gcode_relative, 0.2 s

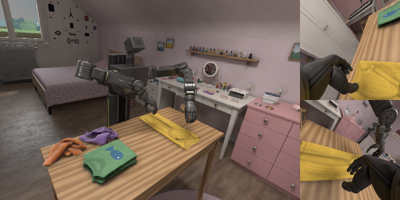R 433 -101 926, -1 0 -100, 63 77 0, 28, tips 13 19 104, 17 60 105, 3 60 105, -11 60 102, -23 61 92. L 639 16 928, 0 0 -100, -76 65 0, 34, tips 12 -16 104, 18 -62 105, 3 -63 105, -10 -63 102, -23 -64 92. Base. Camera 1100 -755 1387, -67 64 -37, 67 74 8

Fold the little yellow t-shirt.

T1 G91 G1 X11.8 Y-5.0 Z2.5 A0.4 B0.1 C-2.8 S28.1
T2 G91 G1 X0.4 Y13.8 Z2.6 A-0.1 B0.0 C2.4 S34.0
